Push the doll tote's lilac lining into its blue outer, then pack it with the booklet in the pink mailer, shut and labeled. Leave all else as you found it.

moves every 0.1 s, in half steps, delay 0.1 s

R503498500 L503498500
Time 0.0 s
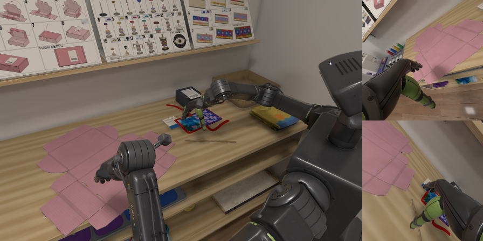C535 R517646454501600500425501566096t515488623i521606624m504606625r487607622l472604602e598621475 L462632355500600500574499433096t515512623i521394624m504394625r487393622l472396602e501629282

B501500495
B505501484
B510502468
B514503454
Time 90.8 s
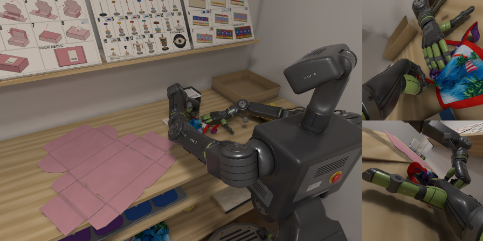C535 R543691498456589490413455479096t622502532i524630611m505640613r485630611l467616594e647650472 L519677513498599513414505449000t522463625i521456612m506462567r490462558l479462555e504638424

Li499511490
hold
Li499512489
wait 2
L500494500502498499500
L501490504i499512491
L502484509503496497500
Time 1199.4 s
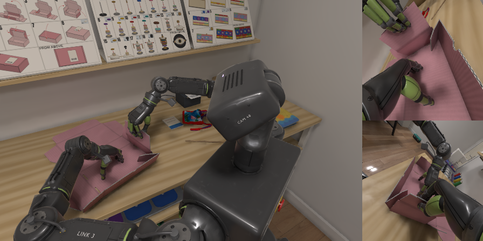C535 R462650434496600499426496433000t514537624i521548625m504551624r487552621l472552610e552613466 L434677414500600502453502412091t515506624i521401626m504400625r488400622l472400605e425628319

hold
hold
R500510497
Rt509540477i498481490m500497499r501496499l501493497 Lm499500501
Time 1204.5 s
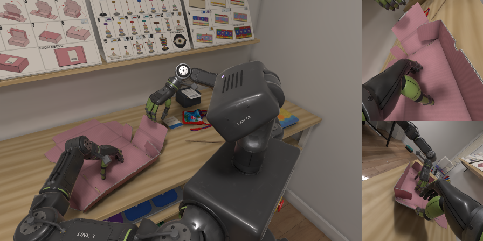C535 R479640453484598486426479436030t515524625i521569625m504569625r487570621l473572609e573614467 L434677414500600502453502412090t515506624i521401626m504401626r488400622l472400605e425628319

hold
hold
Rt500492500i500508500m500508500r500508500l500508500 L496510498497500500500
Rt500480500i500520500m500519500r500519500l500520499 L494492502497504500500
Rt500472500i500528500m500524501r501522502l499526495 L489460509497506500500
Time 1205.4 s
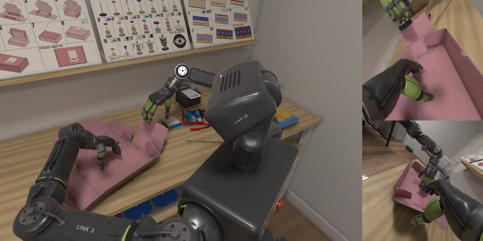C535 R478640453484598486426479436088t515495625i521598625m504598625r488598622l472599605e573614468 L431662414501600502451502413084t516501626i521401626m503402626r488400622l472400605e424620318

R460502471505502496500 L501440439509472495500t499503499m501499500
R437504459506502495500 L505452425507468496500
R423506452506502492500 L513468416506468498500
R417508447506504492500e411486491 L516486411506468498500
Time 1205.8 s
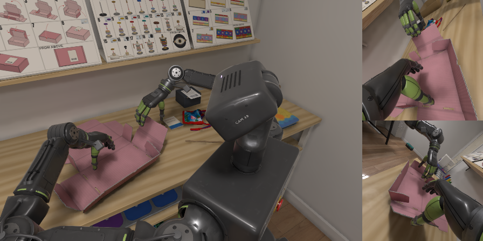C535 R468641447488599489425484436090t515494625i521599625m504599625r487600622l472600605e560613467 L432651401502600508471508405090t515506625i521401626m504401626r488400622l472400605e422616297

R417512447508504494500e412482485 L518496404506470498500
R421522449508504494500e412490480 L522500398504470499500
R428536451506504495500e421502478 L521502401502470499500
R434552456506504495500e427512475 L521508404502472499500
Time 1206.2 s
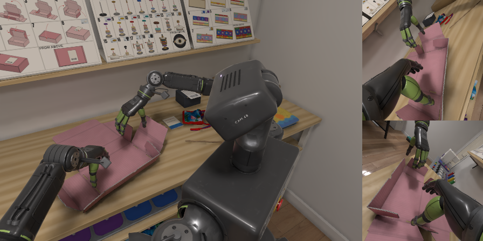C535 R450646436494600494422492437090t515495625i521599625m504599625r487600622l472600605e541611463 L435650379500599513494513401090t515506624i521401626m504401626r488400622l472400605e427615272

R438562461506504495500e430512473 L518516409502474499500
R446574464505504493500 L513536413502478499500
R456572469505502496500 L507544421502482499500
R469574479503502497500 L504550439500486500500
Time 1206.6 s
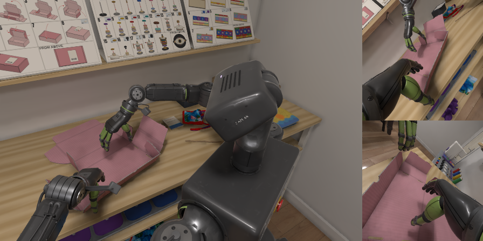C535 R438658428499600498421498439090t515495625i521599625m504599625r487600622l472600605e530614458 L438654362498599515512515402090t515506624i521401626m504401626r488400622l472400605e436615255

R484572490 L501554457497488500500
R496560498 L498548476497492500500
R500546500 L497540490500494500500
R502532499 L499528498
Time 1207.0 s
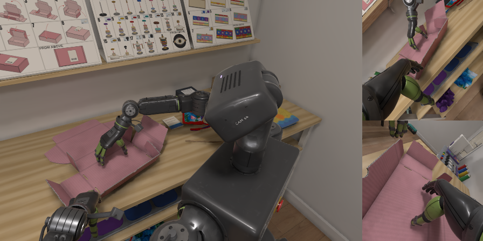C535 R433674425500600500420500440090t515495625i521599625m504599625r487600622l472600605e525621454 L438666352497599514521514403090t515506624i521401626m504401626r488400622l472400605e444615246

R503522500e499506498 L500518500500498500500
R504518502
R504520502
hold
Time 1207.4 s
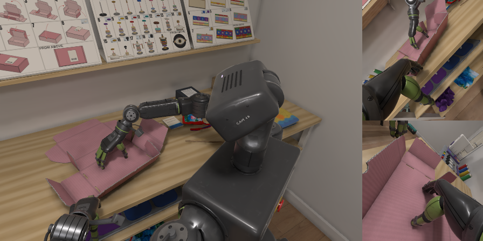C535 R433678425499600499420499440090t515494624i521599625m504598625r487600622l472600605e524623454 L437670351497599515522515404090t515506624i521401626m504401626r488400622l472400605e445616246

R505520503
Rm500503500
hold
Rt501502500m499504501
Rt501503500
L498500504
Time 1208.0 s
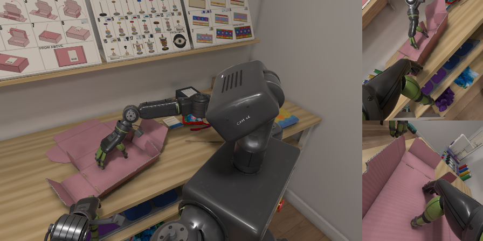C535 R433678424499600500420499440090t515493624i521599625m504598625r487600622l472600605e524623454 L438670351497599514522515404090t515506624i521401626m504401626r488400622l472400605e444616246

Rt501503501m499504501 L500500506
Rm499504501
hold
Rt501503501m499505501
hold
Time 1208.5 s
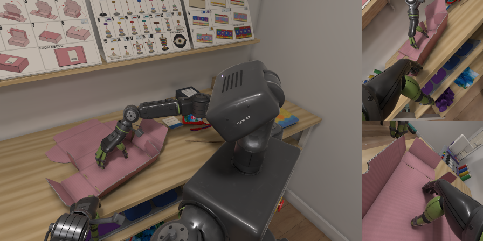C535 R433678425499600500420499440090t515494624i521599625m504598625r487600622l472600605e524623454 L438670352497599515522515404090t515506624i521401626m504401626r488400622l472400605e444616246

Rt501504501 L497500505500498500500
R504524502 L492500512500496500500
Rm499506501 L485502520501492502500
R504526502 L478504529503488500500
L473504536503484500500
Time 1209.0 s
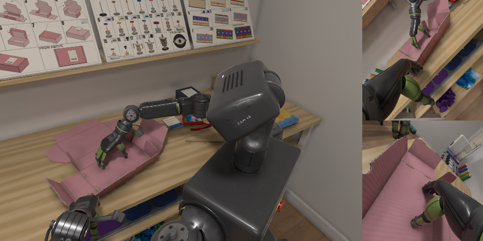C535 R433677425498600500420499440090t515494624i521599625m504598626r487600622l472600605e524623454 L435670354495599515527516405090t515506624i521401626m504401626r488400622l472400605e441618249

L473502539503482500500
Rm499507500 L479500534503482500500
L485500523501486502500
L490498513
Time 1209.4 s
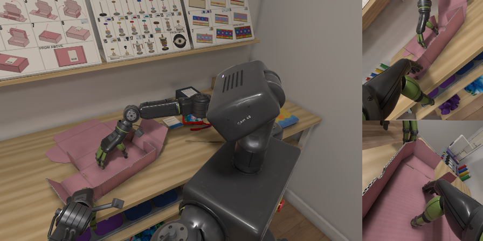C535 R433677425498600500420498440090t515494624i521599625m504598626r487600622l472600605e524623454 L431671361494598517538518409090t515506624i521401626m504402626r488400622l472400605e437620255

Rt501504501 L495498507500498500500m499498499
Rm498508500
hold
hold
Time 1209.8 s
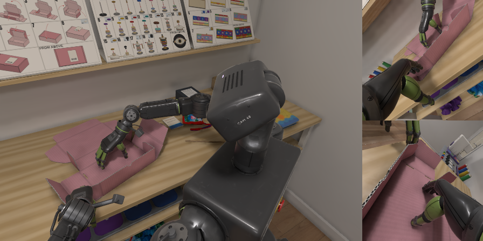C535 R433677425498600500420499440090t515494624i521599625m504598625r487600622l472600605e524623454 L430671362493598517540518410089t515506624i521401626m504402625r488400622l472400605e436621257

Rt501505501 L498500510500496500500m500497500
Rm499506500 L494498521500490500500
L494498534498484501500e475508542
L498496544497480500500
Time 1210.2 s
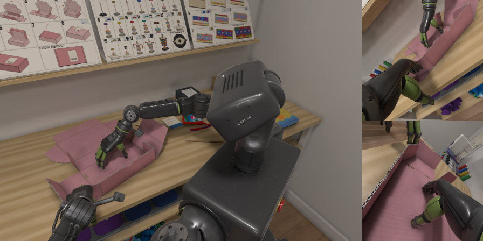C535 R433678425499600500420499440091t515494624i521599625m503601625r487600622l472600605e524623454 L429670365492598516545518413090t515506624i521401626m504401625r488400622l472400605e433622261

L507494549499482498500
Rt501505501m500505500 L518494550500484500500
L527496545501486502500i501497499m500501500
Rt501506501m500504500 L532496538500490500500i502496499
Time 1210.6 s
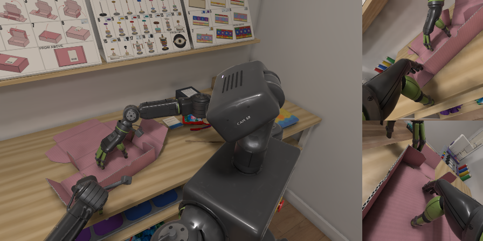C535 R433678425499600500420499440091t515494624i521599625m504601625r487600622l472600605e524623454 L431670373490598514555517419090t515506624i520403626m504399625r488400622l472400605e428625272

L529496528
L521498519500498500500m500501500
L511500509i501499499
Rm499503501
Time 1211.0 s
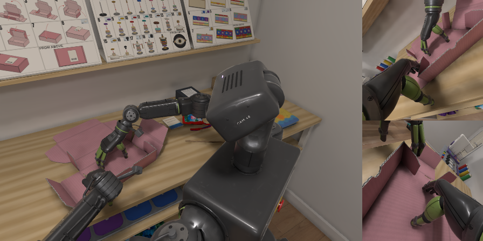C535 R433678425499600500420499440091t515494624i521599625m504601625r487600622l472600605e524623454 L436669379489598514560518422091t515506624i521399625m504400625r488400622l472400605e426628282

Li501500500
Rt501507501
hold
Rm499502501 Li500502500
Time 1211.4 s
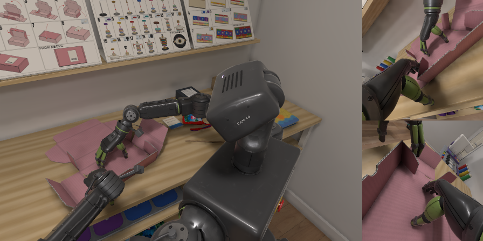C535 R433678425499600500420499440091t515494624i521599625m504601625r487600622l472600605e524623454 L437669380489598515560518422091t515506624i522399625m504401625r488400622l472400605e426628283

hold
L500502500
Rt500507502 Li500501501
Rt500508502m500501501
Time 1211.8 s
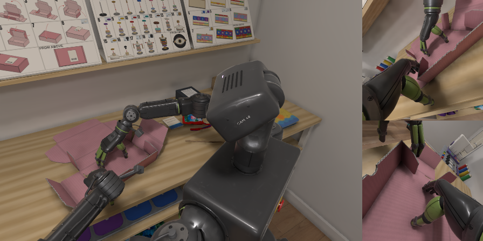C535 R433678425499600500420499440091t515493624i521599625m504601625r487600622l472600605e524623454 L437669380489598515560518422090t515506624i522401625m504401625r488400622l472400605e426628283

hold
Li499501500
hold
Rm499500501 Lt500495500i500504500m500505500r500505500l500503501
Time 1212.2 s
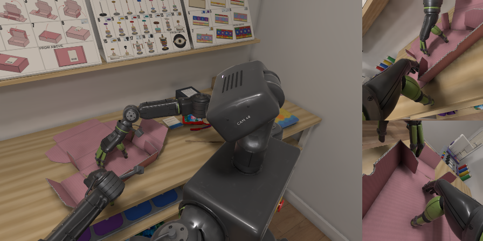C535 R433678425499600500420499440091t515494624i521599625m504600625r487600622l472600605e524623454 L437669380489598514560518422090t515506624i521401626m504401625r488400622l472400605e426628283

L500500503i500505500
L501500504t500496500m500505500r500505500l500501501
Rt500509501 L502500506t500496500i501504500m500505500r500505500l500506503
L504500507t500496500i501505500m500505500r500505500l500514503
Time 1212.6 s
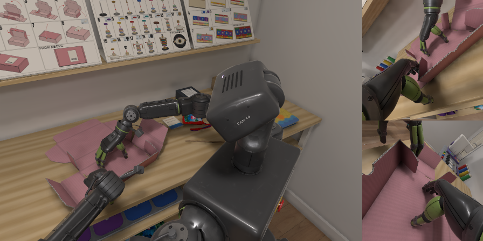C535 R433678425499600500420499440091t515493624i521599625m504600625r487600622l472600605e524623454 L437669380489598514560518422080t515501625i520406625m504406625r488406622l472403606e426628283

L503500510t500496500i501505500m500505500r500505500l500502501
L503500510t500496500i500505500m500505500r500505500l500504501
Rm500499501 L503500510t500496500i500499500m500505500r500505500l500506500
Rt500510502 L504500507t500496500m500505500r500505500l500507501
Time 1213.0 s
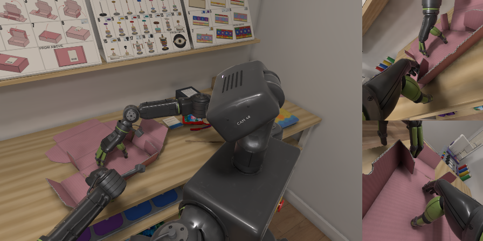C535 R433678425499600500420499440091t515493624i521599625m504600625r487600622l472600605e524623454 L438669381489598514560518422070t515496625i521411625m504412625r488412622l472409609e425629285

L504500507497500500500t500496500m500505500r500505500l500504500
L504500507t500496500m500505500r500505500l500504500
L503500510t500496500m500505500r500505500
Rm500498501 L502502509t500496500m500505500r500505500l500504500e498494510
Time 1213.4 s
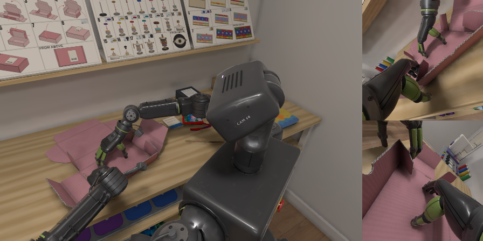C535 R433678425499600500420499440091t515493624i521599625m504600625r487600622l472600605e524623454 L438669383489599513560517422063t515491625i521409625m504418625r488418622l472419609e425629288

Rt500511502m500498502 L504502507t500496500m500505500r500505500l500504500
L505500509t500496500m500505500r500505500l500504500
L505500509t500496500m500505500r500505500l500504500
Rm500497501 L502500509t500496500m500505500r500505500l500504500
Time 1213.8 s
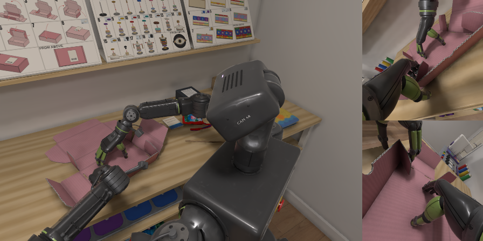C535 R433678425498600500420499440091t515494624i521599625m504600625r487600622l472600605e524623454 L439670384489599513560517422055t515487625i521409625m504425625r488424622l472424609e424628290

L502500509499500498500t500496500m500502500r500505500l500504500
L504500507t500496500m500499500r500505500l500505500
L504500507t500496500r500505500l500505500
L504500507t500495500r500505500l500505500
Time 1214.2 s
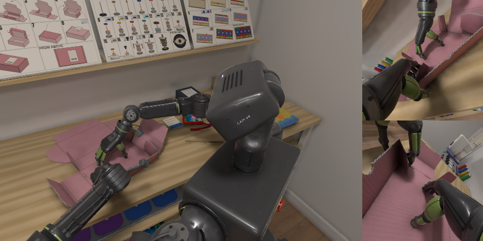C535 R433678425499600500420499440091t515493624i521599625m504600625r487600622l472600605e524623454 L440670386490599513560516422049t515482625i521409625m504428625r488431622l472429609e424629292

Rt500512502m499497501 L502500509t500495500r500505500l500506500
L501500507t500495500r500505500l500506500
Rm499496501 L502500506t500495500r500505500l501506500
Lt500495500r500505500l501506500
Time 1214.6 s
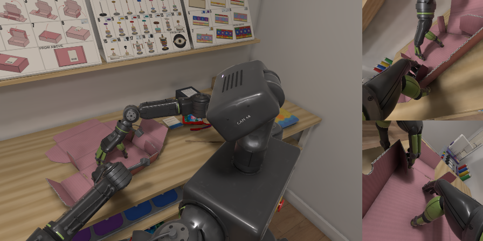C535 R433678425499600500420499440091t515494624i521599625m504600625r487600622l472600605e524623454 L441670387490599513560516422044t515476625i521409625m504426625r488437622l472437609e424629294

L501500504499500498500t500495500r500505500l500506500
L501500504t500495500r500505500l500506500
Rt500513502 L501500504t500496500r499500500l500505500
L501500504t500495500r500499500
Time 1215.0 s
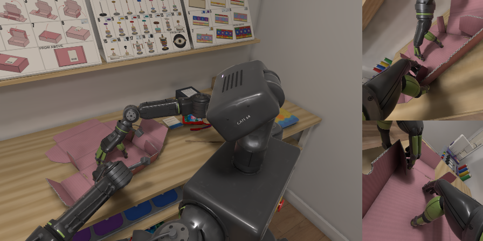C535 R433678425499600500420499440091t515493624i521599625m504600625r487600622l472600605e524623454 L441670388490599512560516422038t515470625i521409625m504426625r488443622l472444610e424629295

Rm500495501 L502500506t499495500
L502500506499500498500t500497500
L500500506t501488496i500507501m500504499r500481500l500476500
L500500506t503477490i500514500m500507498l500474500
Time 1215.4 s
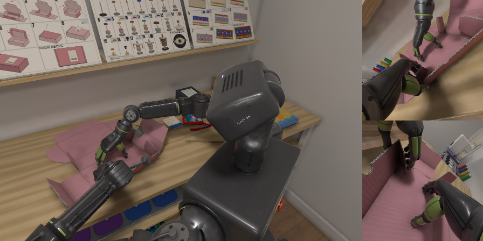C535 R433678425499600500420499440091t515493624i521599625m504600625r487600622l472600605e524623454 L442670389491599512560515422034t515467625i521409625m504426625r488442622l472447610e424629296

L500500506t504471485i500518499m500509497
L501498504t502486493i500508499m500506498
L501496504t500494499i500505500m500509498r500504499l500502499
Rm500494501 Lt499499502i500501500r500504499
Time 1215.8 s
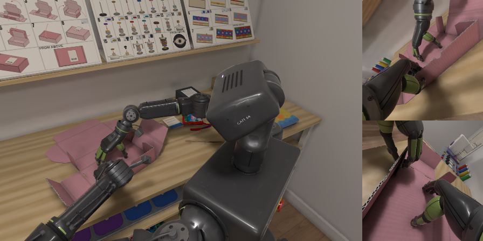C535 R433678425499600500420499440091t515493624i521599625m504600625r487600622l472600605e524623454 L442670389491599512560515422006t516449618i521425625m504431624r488423622l472422610e424630297

Rt499514502 L500498503t500495499i500503500m501509498r500504499
Lt502488494i500505499m501509497r500503500
Lt501492496i500502500m501507497
Lt501488494i500504499m501509496r500502500
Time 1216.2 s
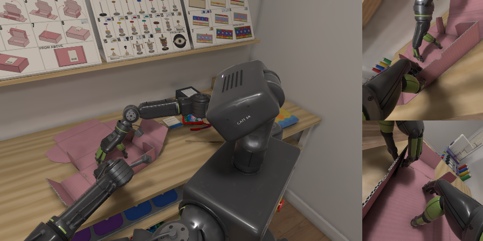C535 R433678425499600500420499440091t515493624i521599625m504600625r487600622l472600605e524623454 L442670390491599512560515422005t516450620i521427625m504433625r488429621l472425609e424629297

Lt500494497i500502499m500505498r500500499
Lt500501500i500501500m499500500r500499500
Rm500493502 Lt500502500i500497500m500498500r500496500l500498500
Lt500504500i500495500m500496500r500494500l500495500
Lt499520503i500489500m501489500r500489500l500490500
Lt500542504i500479501m501476500r500480501l500481498
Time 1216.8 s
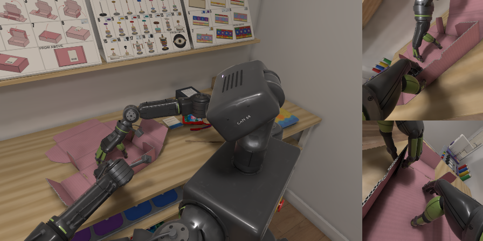C535 R433678425499600500420499440091t515494624i521599625m504600625r487600622l472600605e524623454 L442670390491599512560515422013t516455620i521423625m503430625r488425621l472422609e424629297

Lt500543502i500478500m500481500l500485498
Lt500524500i500486499m500491500r500492500l501495499
Lt500507500i500496500r500501500l501503501
Li500501500r500503500
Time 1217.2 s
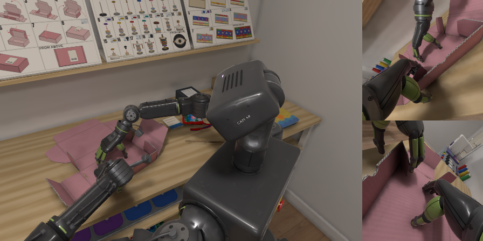C535 R433678425498600500420499440091t515494624i521599625m504600625r487600622l472600605e524623454 L442670390491599512560515422076t515496624i521400625m504410625r488407622l472405607e424629297

hold
Rm500492501
hold
hold
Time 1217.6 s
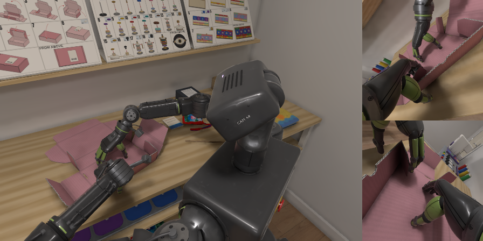C535 R433678425499600500420499440091t515493624i521599625m504600625r487600622l472600605e524623454 L442670390491599512560515422075t515496625i521401625m504411625r488410622l473409608e424629297

hold
hold
Rm501492501
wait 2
Rt499515502
L497500500
L497500497500502500500
L496498495
L496498493
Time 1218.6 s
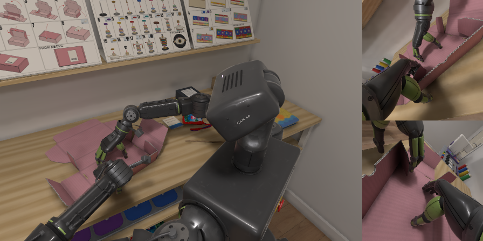C535 R433678425499600500420499440091t515494624i521599625m504600625r487600622l472600605e524623454 L441670389491599512560515421075t515496625i521401625m504411625r488410622l473409608e424629296

L495498491500502500500
L494498490
Rm500491500 L494498492499502498500
L494498492499504498500
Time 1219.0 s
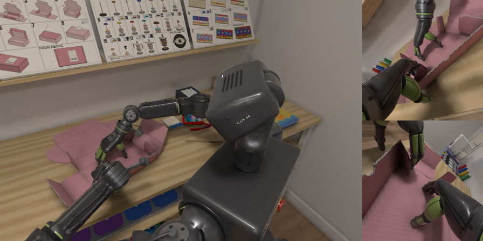C535 R433678425499600500420499440091t515494624i521599625m504600625r487600622l472600605e524623454 L440669387491599512559515420075t515496625i521401625m504411625r488410622l473409608e424629293

L492498491
L493496488500502500500
Rm500493501 L490494485500504500500
Rm500493502 L486492483500506500500
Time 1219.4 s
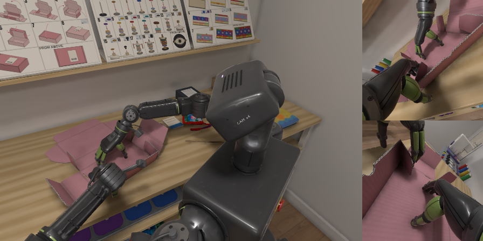C535 R433678425499600500420499440090t515494624i521599625m504599624r487600622l472600605e524623454 L439669384492599512557514419075t515496625i521401625m504411625r488410622l473409608e424628289

L486490483500506500500
L486484483501508502500
L485470482501510502500
L483452483501514502500
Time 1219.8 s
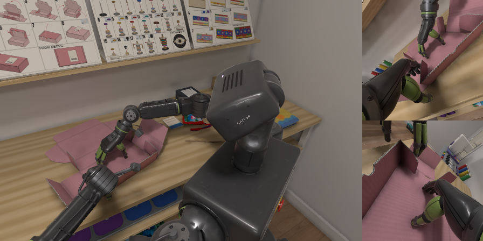C535 R433678425499600500420499440090t515494624i521599625m504599625r487600622l472600605e524623454 L436666380492599513552515416075t515496625i521401625m504411625r488410622l473409608e425626282

L486440486501516502500
L487434488503518500500e507462465
Rm500494501 L488440489503516500500i500502500e507466468
L491458492501512502500i500505500
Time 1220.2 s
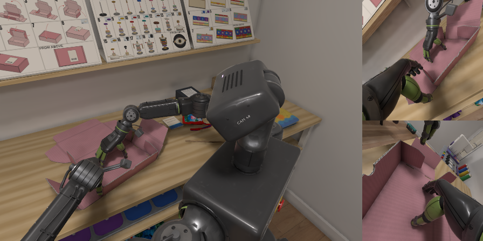C535 R433678425499600500420499440090t515494624i521599625m504599625r487600622l472600605e524623454 L432652377493598516541517411075t515496625i521401625m504411625r488410622l473409608e427619275

L495476497i500508500
R505526503m500494502 L498490501500502500500i500507500
hold
Rt500515502
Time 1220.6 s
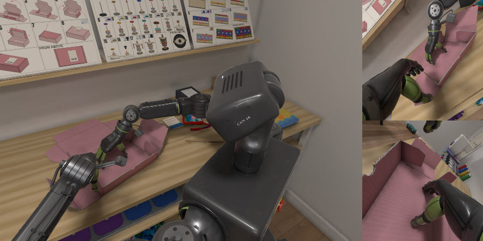C535 R433678425499600500420499440090t515494624i521599625m504599625r487600622l472600605e524623454 L432648376493598516537518409070t515496625i521410625m504411625r488410622l473409608e427616272

L498500501
Rm500494501 L496500501502502499500t500489500i500513500m500512500r500512500l500514501
L489502499502508499500
Rm500495501 L479506497504516499500t500490500i500512500m500512500r500512500l500512500
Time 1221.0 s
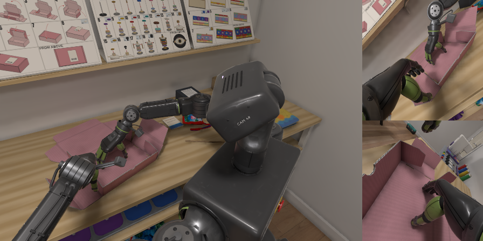C535 R433677425498600500420499440090t515494624i521599625m504599626r487600622l472600605e524623454 L431648376494598517536518408057t515490625i521418625m504417625r488417622l473418610e428616271

L468508493507524499500t500491500m500505500r500505500l500503500
Rt500514502 L461510488507528499500t500492500i500505500m500505500r500505500l500503500
L458512488509532498500t500497500m500504500r500504500
L457512489510532499500i500501500m500501500
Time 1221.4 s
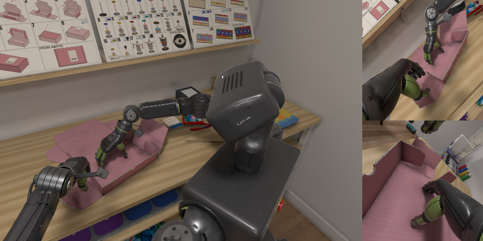C535 R433678425499600500420499440090t515494624i521599625m504599625r487600622l472600605e524623454 L425650374498597523518523404037t515479625i521427625m504426625r488426622l473425609e430617265

L454510489510532499500t500493499i500504500m500502500
L455510490510534499500t500499500i501500500m500501500
L455510490510534499500t500494499i500503500m500503500
L458512491510534499500t500502500i500499500m500501500
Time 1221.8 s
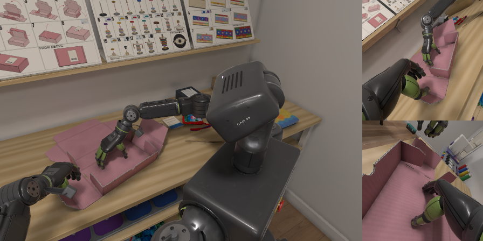C535 R433678425499600500420499440090t515494624i521599625m504599625r487600622l472600605e524623454 L415652371506595530495530405032t515476624i521429625m504429625r488428622l473426609e432619263

L458512491510534499500m500499500
Rm500496501 L455510490510534499500m500499500
L455510490510534499500e485514541
L458512491510532499500
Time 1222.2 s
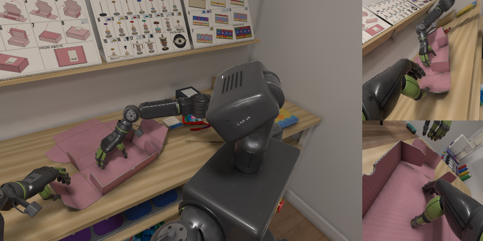C535 R433678425499600500420499440090t515494624i521599625m504599625r487600622l472600605e524623454 L405655369516592536469539413034t515477624i521429625m504429625r488428622l473426609e429625271

Rm499496501 L460510492508530501500
L466510494506526500500
L476504497506518500500
L487504497503510500500
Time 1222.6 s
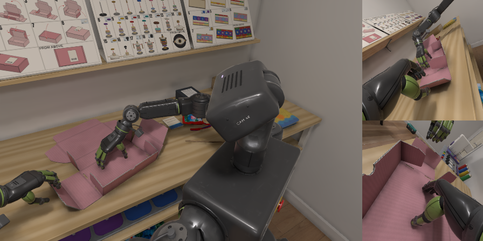C535 R433678425499600500420499440090t515494624i521599625m504599625r487600622l472600605e524623454 L398657367523590537454544423034t515478624i521429625m504429625r488428622l473426609e426627280

L496502501
hold
hold
Rm499497501
Rt499513502
